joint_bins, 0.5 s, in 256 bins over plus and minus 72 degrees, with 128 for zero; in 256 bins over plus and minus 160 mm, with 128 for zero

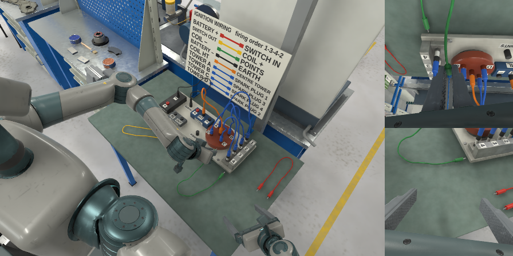R joints 72 104 -115 123 126 -19 -75, 360 -439 120, 45 54 -71, 76 -65 0, 120. L joints 74 -8 -102 103 32 -89 -70, 530 -228 150, 61 -21 -76, 16 98 -14, 12. Torso joints 854. Base. Camera 31 -410 1005, 53 30 -80, 49 -87 1

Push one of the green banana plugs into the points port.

128 128 128 128 128 128 128 240 136 137 167 133 165 122 139 0 128 128 128 128
